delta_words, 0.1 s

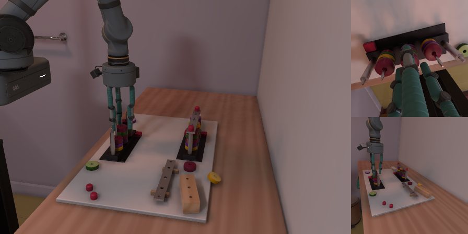R -163 409 929, 1 100 1, 34 0 -94, 42. Base. Camera 504, 1 38 93, 100 -3 0

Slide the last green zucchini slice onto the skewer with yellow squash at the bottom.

R left 5 up 36 near 8 tipaway 0 B500500500
